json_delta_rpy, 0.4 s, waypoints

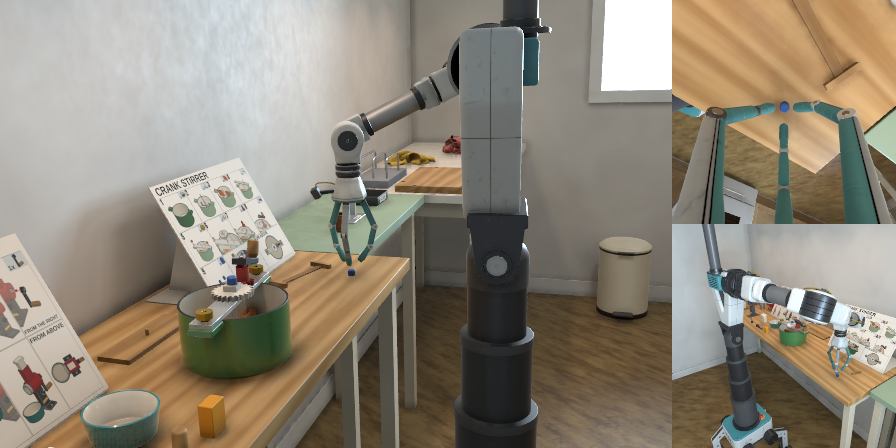R 354 -473 43, 0 0 -100, 0 -100 0, 32, tips 0 -22 199, 19 12 200, -20 11 199. Base. Camera -14 1135 542, 24 -94 -24, -97 -23 -4

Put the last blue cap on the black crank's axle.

{"arm": {"position": {"x": 1.1, "y": 0.1, "z": -29.6}, "rotation": {"roll": 0.0, "pitch": -0.1, "yaw": 0.4}, "grip": 0.19, "thumb": {"thumb_x": 0.0, "thumb_y": -0.1, "thumb_z": 0.0}, "index": {"index_x": 0.7, "index_y": -0.2, "index_z": -0.3}, "middle": {"middle_x": -0.4, "middle_y": 0.5, "middle_z": -0.1}}}
